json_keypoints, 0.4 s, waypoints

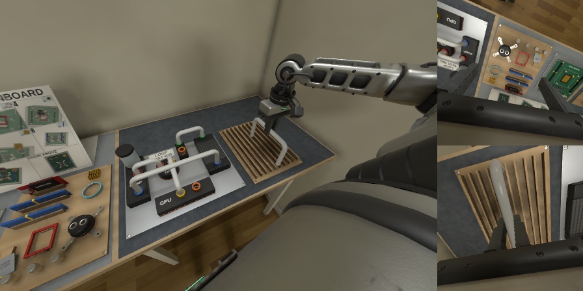R 342 -418 121, 0 0 -100, 14 99 0, 15. L 389 238 294, 0 0 -100, 0 100 0, 110. Base. Head -33 47. Camera 107 -44 471, 57 -37 -73, -54 -84 0
{"right": {"points": [342.6, -417.8, 241.3, 339.9, -434.8, 121.3, 344.9, -400.6, 121.3]}, "left": {"points": [389.3, 237.8, 414.3, 389.2, 302.7, 294.3, 389.3, 172.7, 294.4]}, "base": [0.0, 0.0, 0.000], "head": [-0.575, 0.819]}

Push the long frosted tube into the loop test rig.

{"right": {"points": [357.3, -359.4, 286.8, 355.6, -369.2, 166.8, 358.4, -349.4, 166.8]}, "left": {"points": [389.3, 238.0, 414.2, 389.3, 303.0, 294.1, 389.4, 173.0, 294.2]}}
